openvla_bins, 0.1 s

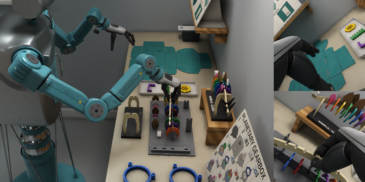R 149 24 1558, 4 76 65, 100 1 -7, 0, tips 15 38 124, 21 53 125, 4 53 125. L -77 -243 1905, 21 81 55, -97 23 2, 96, tips 15 12 123, 21 -106 124, 4 -106 125. Base. Camera 1013, 0 -84 -54

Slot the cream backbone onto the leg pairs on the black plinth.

111 127 127 129 129 127 0 128 128 128 128 128 128 128 128 128 128 128 128 128 128 128 255 128 128 128 128 128 128 128 128 128 128 128 128
